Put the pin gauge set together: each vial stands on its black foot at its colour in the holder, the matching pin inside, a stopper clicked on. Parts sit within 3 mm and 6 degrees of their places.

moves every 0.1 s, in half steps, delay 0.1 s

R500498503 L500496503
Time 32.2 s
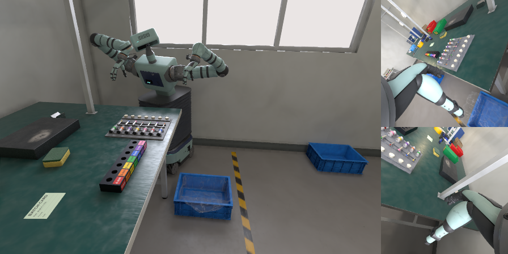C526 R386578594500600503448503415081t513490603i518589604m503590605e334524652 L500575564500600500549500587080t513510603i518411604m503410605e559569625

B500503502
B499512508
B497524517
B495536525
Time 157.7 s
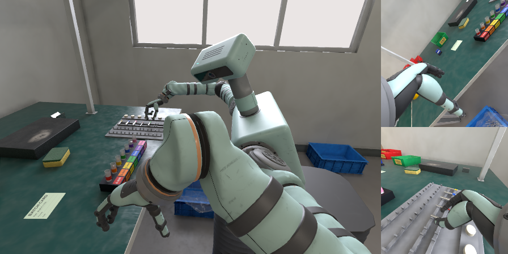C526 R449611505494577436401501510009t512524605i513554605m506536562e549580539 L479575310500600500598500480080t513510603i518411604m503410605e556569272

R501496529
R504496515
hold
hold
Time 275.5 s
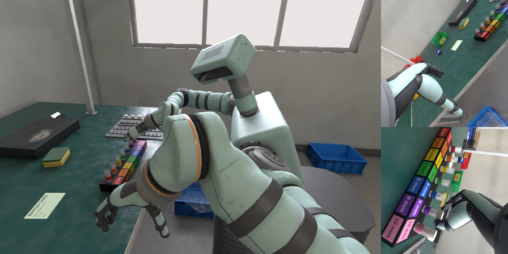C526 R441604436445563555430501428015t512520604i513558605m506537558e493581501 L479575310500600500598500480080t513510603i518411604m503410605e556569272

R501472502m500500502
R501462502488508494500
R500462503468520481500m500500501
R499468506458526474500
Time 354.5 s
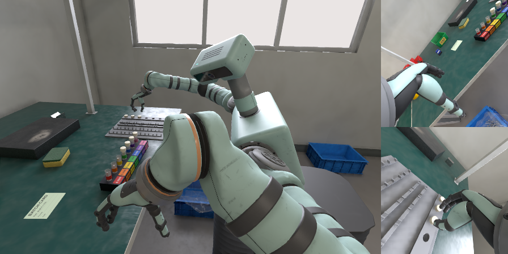C526 R430608522500600499404500527026t512520604i520559605m506559605e524577531 L479575310500600500598500480080t513510603i518411604m503410605e556570272

R501508504
hold
hold
hold
hold
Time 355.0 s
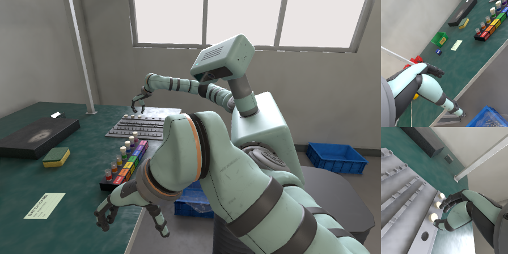C526 R430610524500600500404500527026t512520604i520559605m506559605e525578531 L479575310500600500598500480080t513510603i518411604m503410605e556570272

R503498498
R502498496
hold
R502496499
hold
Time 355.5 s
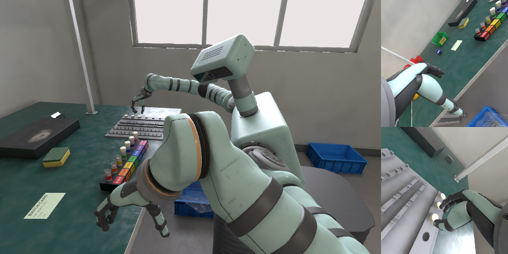C526 R429610523500600500404500527026t512520604i520559605m506559605e524578531 L479575310500600500598500480080t513510603i518411604m503410605e556570272

hold
R503508500
R503520500
R503524500500502500500
R504520502
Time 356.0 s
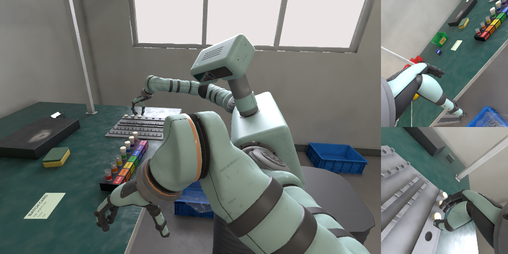C526 R430613523500600500404500527026t512520604i520559605m506559605e525579531 L479575310500600500598500480080t513510603i518411604m503410605e556570272

R503512500
R503504500
R503500500
hold
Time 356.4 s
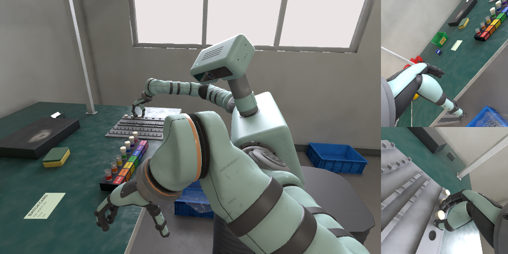C526 R430616523500600500404500528026t512520604i520559605m506559605e525581532 L479575310500600500598500480080t513510603i518411604m503410605e556570272

hold
Rt500505500i500496500m500496500
hold
Rt500505500m500496500
Rt500504500i500496500m500496500
Rt500504500m500496500
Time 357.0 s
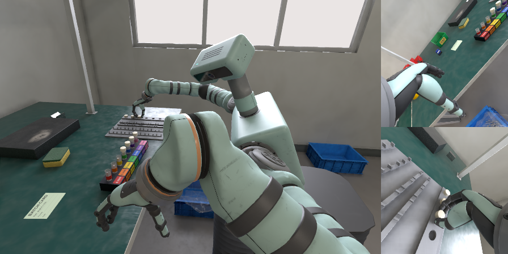C526 R430616523500600500404500528019t512524605i520555605m506555605e525581532 L479575310500600500598500480080t513510603i518411604m503410605e556570272

Rt500499500i500496500m500501500
Rt500502499i499501500m500499500
Rt501507498i499499500m500497499
Rt501513496i499497499m499494498
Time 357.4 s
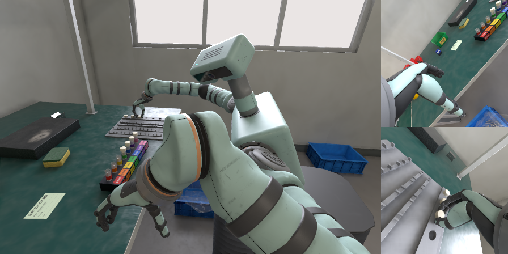C526 R430616523500600500404500528017t512524605i520553605m506554605e525581532 L479575310500600500598500480080t513510603i518411604m503410605e556570272

Rt501511497m499495498
Rt500509498i499495499
Rm500495498
R502488499
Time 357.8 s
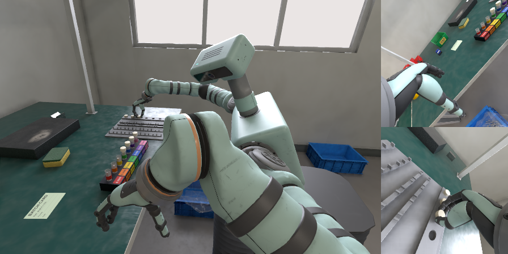C526 R430616523500600500404500528014t513527604i520553605m505554605e525581532 L479575310500600500598500480080t513510603i518411604m503410605e556570272

R503472498
R503448478500494500500
R505428444500488500500
R509424411500482500500
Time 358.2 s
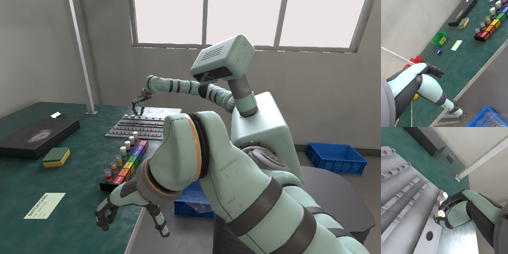C526 R430611521500600500404500526014t512526604i520553605m505554605e525579531 L479575310500600500598500480080t513510603i518411604m503410605e556570272

R512434392500478500500
R513448380500474500500t501511497i500495498
R511458374500472500500t501512496m500494498
R511466374500474500500t501513496i499494498
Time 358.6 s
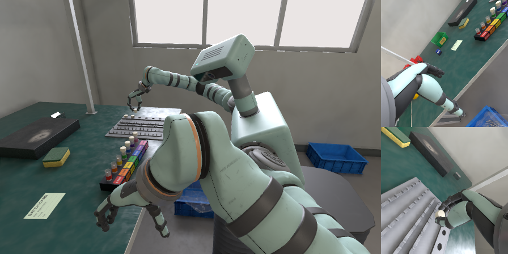C526 R432597499500600500401500511014t512526604i520553605m505554605e519574528 L479575310500600500598500480080t513510603i518411604m503410605e556570272

R513470373499474498500m500493498
R513476370499472498500
R513480370497472500500i499493498
R512484372498472501500
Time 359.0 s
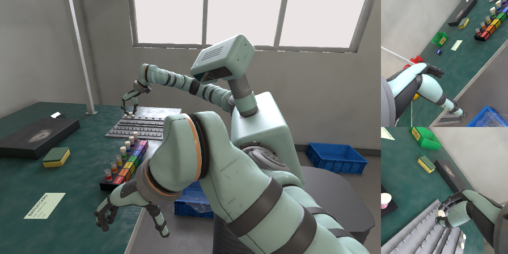C526 R433591470500600501401500490014t513527604i520553605m505554605e508571520 L479575310500600500598500480080t513510603i518411604m503410605e556570272

R512488372498472501500
R512494372497472500500
R513500370499472498500
R514506372498474501500
